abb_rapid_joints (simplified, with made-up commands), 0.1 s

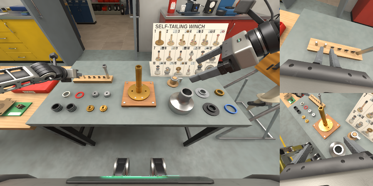R joints 116 80 -99 128 -68 61 -11, 383 -195 282, 33 55 -77, 86 -51 0, 110. L joints 78 68 -98 92 -132 31 49, 585 393 90, 74 -1 -67, -1 -100 1, 20. Torso joints 381. Base. Head 0 50. Camera 117 0 469, 64 0 -77, 0 -100 0
T_ROB_R: MoveAbsJ [116.3,79.6,-98.6,127.9,-68.3,61.3,-11.4], v10, fine, tool0;
T_ROB_R: g_MoveTo 110.0;
T_ROB_L: MoveAbsJ [77.7,68.2,-97.5,91.8,-131.8,31.0,49.4], v10, fine, tool0;
T_ROB_L: g_MoveTo 20.0;
Set_torso [380.5];
Set_base [0.0,0.0,0.0];
Set_head [0.1,50.1];

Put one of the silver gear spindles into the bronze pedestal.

T_ROB_R: MoveAbsJ [116.2,79.5,-98.6,127.9,-68.3,61.3,-11.4], v10, fine, tool0;
T_ROB_L: MoveAbsJ [77.4,67.3,-97.6,90.3,-131.3,30.4,48.9], v60, fine, tool0;
